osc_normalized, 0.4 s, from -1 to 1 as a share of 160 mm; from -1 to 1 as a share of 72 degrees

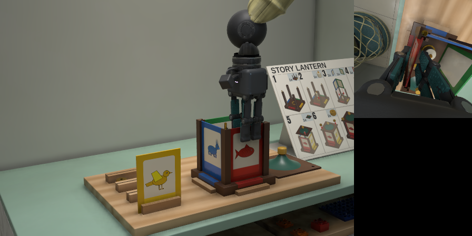R 604 1 160, 0 0 -100, 92 -39 0, 22. Camera 73 886 430, 62 -75 -22, -77 -63 -3

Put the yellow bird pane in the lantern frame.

[0.025, 0.058, 0.197, 0.000, 0.000, 0.000, 0.61]
